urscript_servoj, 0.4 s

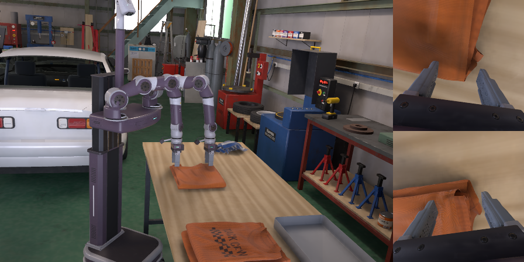R joints -54 63 9 100 -36 11 51, 298 94 863, 7 -8 -99, -61 78 -11, 80. L joints 7 66 6 98 46 9 -15, 467 216 864, 8 -10 -99, -61 78 -13, 70. Torso joints 842. Base. Camera 1230 -1773 1654, -38 88 -27, 91 42 7
servoj([-0.9374, 1.1080, 0.1630, 1.7457, -0.6207, 0.1833, 0.8870]) # right
rq_move(38) # right
servoj([0.1231, 1.1529, 0.0972, 1.7135, 0.8069, 0.1502, -0.2547]) # left
rq_move(65) # left
set_torso([0.842])
set_base([0.000, 0.000, 0.0000])

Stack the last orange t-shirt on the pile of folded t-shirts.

servoj([-0.9481, 1.1436, 0.1695, 1.6973, -0.6357, 0.1889, 0.9121]) # right
servoj([0.1279, 1.1689, 0.1337, 1.6704, 0.8541, 0.1445, -0.3072]) # left
set_base([0.000, 0.000, 0.0003])
